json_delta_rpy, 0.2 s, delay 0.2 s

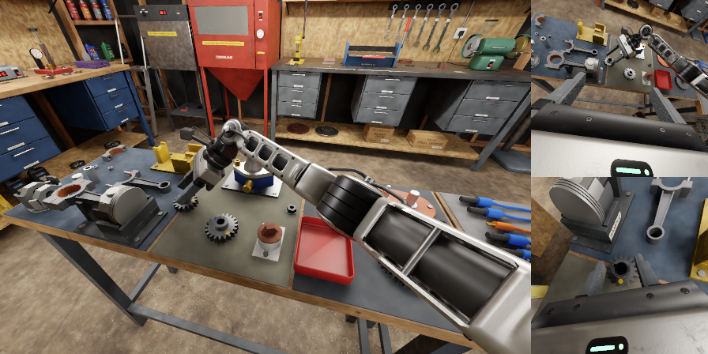R 550 138 45, -8 74 -67, 99 11 1, 50. L 299 259 327, 67 -43 -61, -47 -88 10, 110. Base. Head -9 37. Camera 126 -13 394, 79 -12 -60, -15 -99 0

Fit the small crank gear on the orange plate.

{"right": {"position": {"x": 0.0, "y": -0.4, "z": -2.7}}}
